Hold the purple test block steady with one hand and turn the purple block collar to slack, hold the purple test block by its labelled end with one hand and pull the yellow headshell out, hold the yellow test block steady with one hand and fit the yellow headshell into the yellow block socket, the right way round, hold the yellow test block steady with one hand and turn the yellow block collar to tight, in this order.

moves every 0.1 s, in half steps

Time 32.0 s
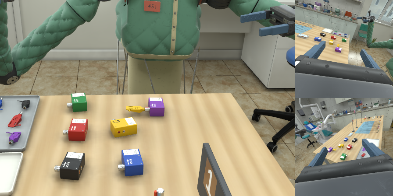C528 R415567510562514423422501437110e360668611 L572575494403515482481500598110e698623591

R499498502500500500460 L499498502500500500460
R506498502499498502460 L498498501500498500460
R513502497501496502460 L491500502501496498460
R534508490504492507460 L477508502503492497479
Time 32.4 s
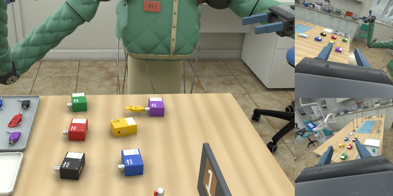C528 R416567509563515424423500436070e359667610 L571576494403516480479500598066e698622590

R559516480509488515460 L458518503506486493500
R584526470510480523460 L442526501509478490500
R603534463514474533467e460418440 L430532500509470488500
R606538459516472535500e466410423 L425536501512466487500
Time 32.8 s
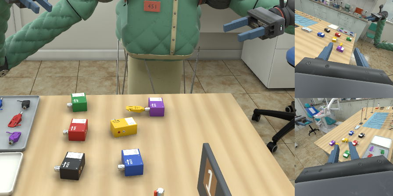C528 R435573502569533436434493425030e353656603 L558582494409525466464496593066e699616587

R600536464515474537500e479414414 L431534503511464488500
R591534468514476535500e504436404 L438530500511464488500
R589532469514476535500e532456386 L440530501509464488500
R589534468513474537500e546464378 L438534500509462488500
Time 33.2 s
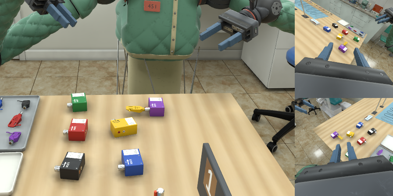C528 R453581495568556453451487414021e353642584 L544589493423535447441493581066e694611577

R589536468513474538500e552460379 L438536500511460490500
R592540466514474541500e563456376 L438536500511456490500e409558404
R600544464517472546500e581456366 L432540499509450490500e386562392
R601550462518472550500e595454368 L430546498509446490500e369556385
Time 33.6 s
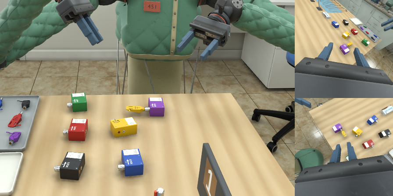C528 R472591487554579472473485405021e365633559 L531598492445544428418492557066e677621558

R601552460517472552500e603456374 L430548498509444490500
R599556462517472552500 L432552501507442489500
R596560463517474552500 L434556501505442489500e345526404
R587566467517478552500e591436412 L438560500503444490500e368480412
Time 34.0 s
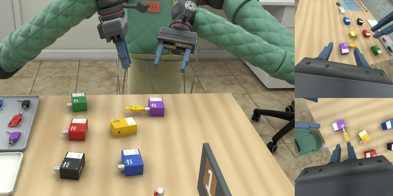C528 R493604479524597492497492400021e386623536 L517610491480550416402496520066e648629536

R578572471520480551500e567408427 L447564498500446492500e389438419
R551566480515486537500e535406453 L466558497500458494500e425436441
R532560488510492523500e518424472 L478552496501472496500e449454464
R514542495505496512500e501454490 L491534496501486498500e484470483
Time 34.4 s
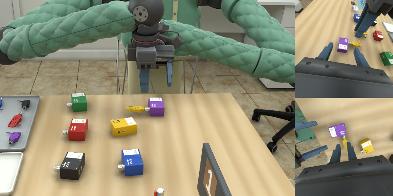C528 R502617475501600503507502400021e395605525 L511620490503549413400499496066e630618523

R508524500e497472495 L497518497e498474493
Re498492501 L502506501e504488499
R501500502
hold
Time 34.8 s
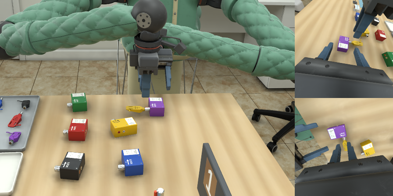C528 R503620474499600504507504400021e395601524 L510623490506549413400500493066e630614522

hold
hold
L499496502
R501494502
R503494503
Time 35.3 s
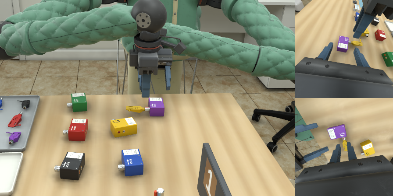C528 R503620474500600504507504400021e394601524 L510623490506550413400500493066e629614522

R503494503
hold
hold
L501498502
R501500504e500496500 L502500501e504496501
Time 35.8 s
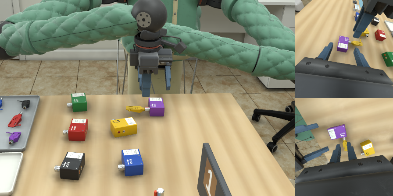C528 R503620475500600504507504400021e395601524 L510623490506550413400500493066e629614522

R501508504498500499500e493486502 L502506499e509480498
R503520505486502498500e481480508 L503516495e507468498
R503534505476502498500e469476515 L504526493e511462497
R503540503466500497500e466476518 L504532486e509460496
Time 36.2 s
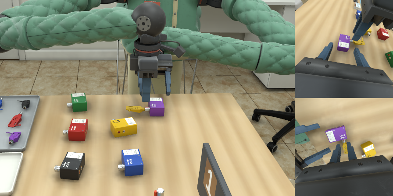C528 R503625475501600492506492401021e390596526 L510628488506549413400500493066e631607521

R502538501463500499500e470494519 L503530482502500501500e505460495
R504532499466500497500 L503524480e505466497
R504524499474500497500 L504518485e502474499
R504514499484500498500 L503510490e501476498
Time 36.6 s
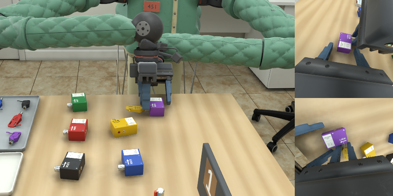C528 R504632474502596471506471405021e385596530 L511633484506550414400500493066e632599520

R504508501492500500500 L503502497500500500500e499480498
Le501484498
L501498502
hold
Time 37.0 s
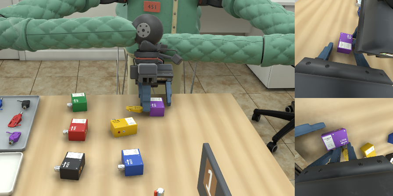C528 R504633474502595469506469405021e384597530 L511633484506550414400500493066e632595519

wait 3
L501494502
L503494505
hold
hold
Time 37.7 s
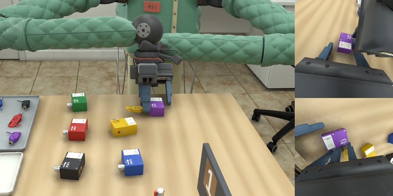C528 R504633474502595469506469405021e384597530 L511633484506550414400500493066e632595519

hold
L502496501500500500460e500494500
L502496501500500500460e501482498
L501496502500500500460e497476497
R502498501 L501498502500500500460e497476497
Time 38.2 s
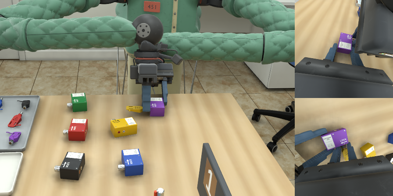C528 R504633474502595469506469405021e384597530 L511633484506550414400500493040e632592519

L501498502500500500490e497474497
L501498502500500500490e497474497
L501498502500500500490e496486499
Le500498500
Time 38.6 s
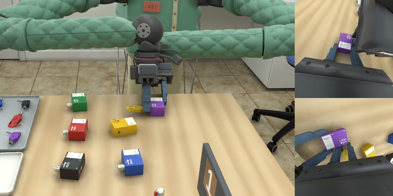C528 R504633474502595469506469405021e384597530 L511633484506550414400500493040e631586518

R501496502
hold
hold
hold
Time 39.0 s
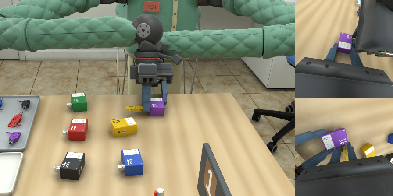C528 R504633474502595469506469405021e384597530 L511633484506550414400500493040e631586518

R501498502499500502479
R503498503499502502500
hold
hold
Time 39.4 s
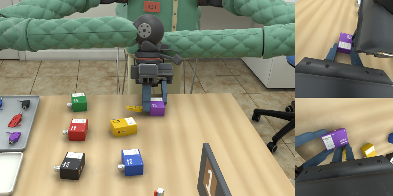C528 R504633474501595469506469405013e385597530 L511633484506550414400500493040e631586518

R503496503504500499500
R503496503510500501500
R503496503524500502500
R503498503541500502500
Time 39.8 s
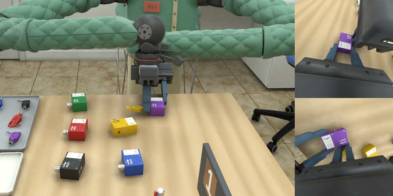C528 R504633475500598481506481402012e386597529 L511633484507550413400500492040e631586518

R501498502561500504500
R501498504578500504500e557472463 L500498500
R503498505586500504500e565430457
R503498505585500506500e574414455 L502498501
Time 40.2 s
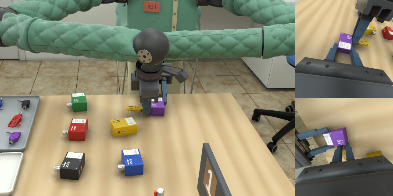C528 R504633475498593537506537407012e396590522 L511633484507550413400500492040e630586518

R503496505569500504500e567434464
R503496503553502504500
R501496502532502502500
R501498502518500503500e533472486 L499498502e502508501
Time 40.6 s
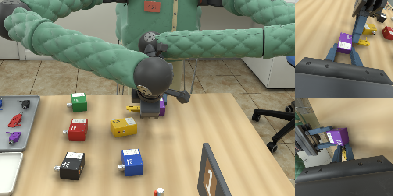C528 R504633475496576565504565424012e406582517 L511633484507550414400500493040e630586518

hold
R501496502500500500500
hold
hold
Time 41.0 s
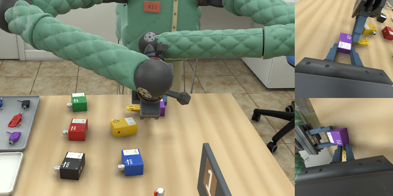C528 R504633475496574567504567426012e407577517 L511633484507550414400500492040e631586518

R499496502496500499510e509492496
R501496502490500499506e507478498
R501498502475500500500e495460505
R501498502457500497500
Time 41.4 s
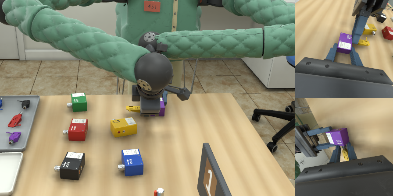C528 R504633475496582557505557418018e406571518 L511633484506550414400500493040e630586518

R500498500437500496500
R500498500420500496500
R501496498412500496500e437476537
R501496498414500496500
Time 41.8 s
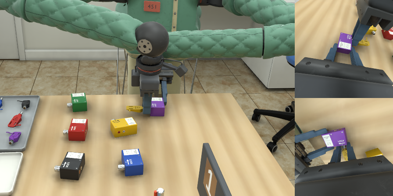C528 R504633475499600506506506400018e393562525 L511633484506550414400500493040e631586518

R502496499427500495500
R502496501443500495500
R502496501466500497500
R502498501482500499500
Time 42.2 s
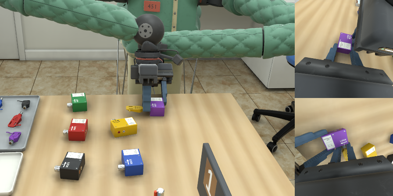C528 R504633475502596472506472404018e385560530 L511633484506550414400500493040e630586518

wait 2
R501498502500500500500
hold
R501496502500500500482
hold
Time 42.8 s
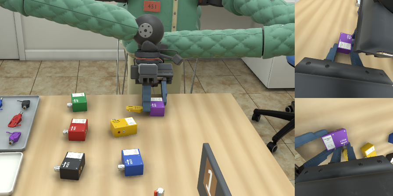C528 R504633475502595469505469405018e385560530 L511633484506550414400500493040e630586518

hold
hold
hold
R501498502504500501500
R501498502510500501500
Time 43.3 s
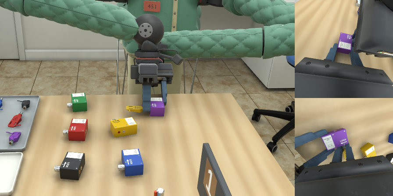C528 R504633475502595470505470405012e385560530 L511633484506550414400500493040e631586518

R501498502524500502500e520504487
R501498502541500502500
R501500502561500504500
R501498504577500506500
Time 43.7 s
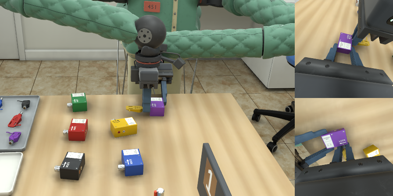C528 R504633475500600491506491401012e390561527 L511633484506550414400500493040e630586518

R503498505585500506500
R503498505585500506500
R503498505571500504500e575552458
R503498505553500504500
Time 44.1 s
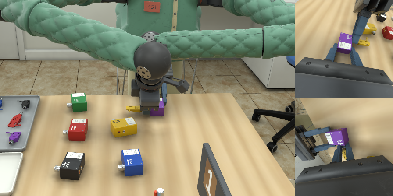C528 R504633475497587549505549413012e403570519 L511633484507550414400501493040e630586518

R501498504532500502500e545520479
R501498504516500502500e533502486
R501498504506500502500
R501498502502500501500
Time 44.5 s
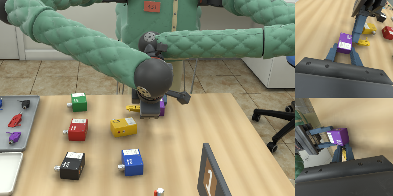C528 R504633475496575566504566425012e408570517 L511633484506550414400500493040e631586518

hold
hold
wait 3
R498500501
hold
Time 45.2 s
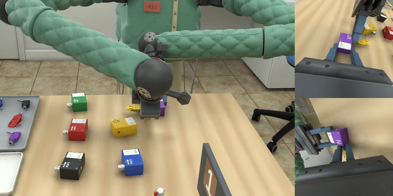C528 R504633475496574567504567426012e408571517 L511633484507550414400500493040e630586518

hold
hold
R501498502
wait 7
R499498502496500499510
R499500502490500499506
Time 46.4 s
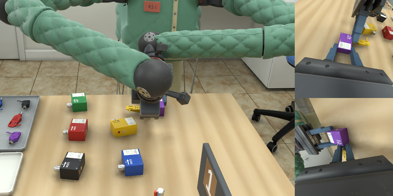C528 R504633475496575566504566425012e408570517 L511633484506550414400501493040e630586518

R499500502475500500500
R499500502457500499500
R500496500435500495500
R500496500419500495500
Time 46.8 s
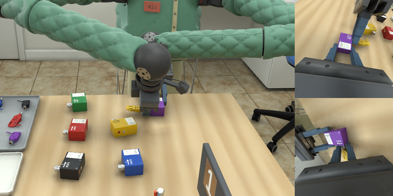C528 R504633475497590543505543410018e400565521 L511633484506550414400500493040e630586518

R500496500412500496500e440452540
R501496498414500496500
R502496499427498495500
R502496501445498496500
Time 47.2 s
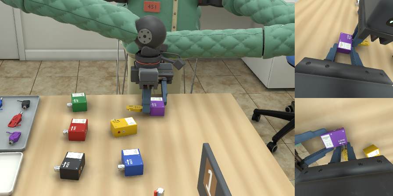C528 R504633475500599486506486401018e388556529 L511633484506550414400500493040e631586518

R502496501466500497500 L502498501
R502496501482500499500
R502498501492500500500
hold
